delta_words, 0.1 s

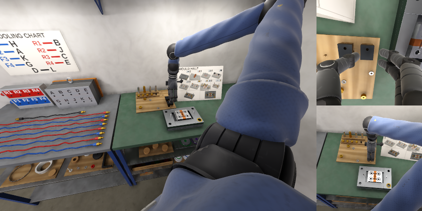R 105 520 706, 1 100 -4, 18 -4 -98, 48, tips 0 -36 177, 15 35 178, -15 35 178. Base. Head -44 40. Camera 610, 0 65 76, 100 0 0

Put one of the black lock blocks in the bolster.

R down 15 away 2 tipaway 1 tipleft 1 open 1t500500500i500500499m500500500 B500500500 E500500
